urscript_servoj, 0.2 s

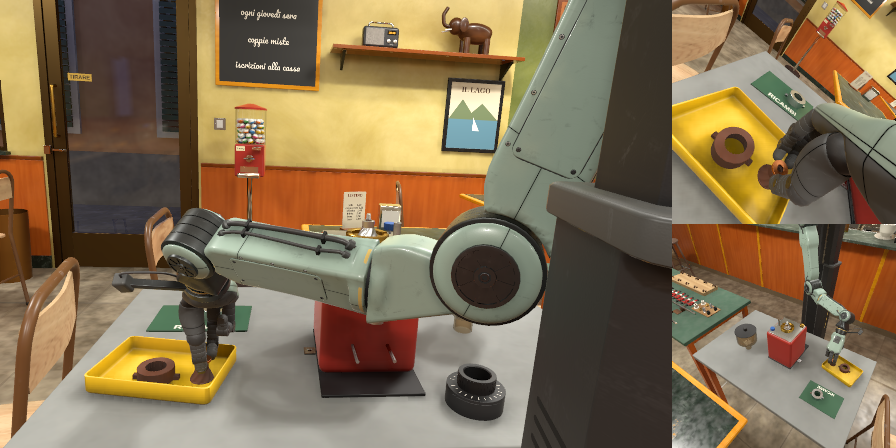R joints -76 11 80 -36 -74 66, 318 496 45, 4 1 -100, 97 25 4, 19, tips 20 37 149, 31 75 150, 8 74 150, -13 48 74. Torso joints 714. Camera -325 216 418, 97 11 -21, 12 -99 5
servoj([-1.3213, 0.1991, 1.3993, -0.6230, -1.2869, 1.1534])
rq_move(213)
set_thumb([0.020, 0.037, 0.149])
set_index([0.031, 0.075, 0.150])
set_middle([0.008, 0.074, 0.150])
set_ring([-0.013, 0.048, 0.074])
set_torso([0.714])

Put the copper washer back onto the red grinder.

rq_move(246)
set_thumb([0.020, 0.043, 0.147])
set_index([0.030, 0.072, 0.149])
set_middle([0.008, 0.072, 0.148])
set_ring([-0.013, 0.049, 0.071])
